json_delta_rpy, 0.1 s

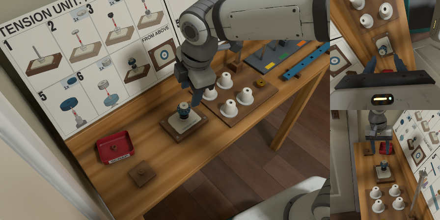R 438 167 159, 10 4 -99, -99 5 -10, 50. Camera 53 379 676, 56 -21 -80, -41 -91 -6

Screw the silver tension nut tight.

{"arm": {"position": {"x": -8.9, "y": -3.5, "z": 7.4}, "rotation": {"roll": 0.4, "pitch": -2.6, "yaw": 2.2}}}
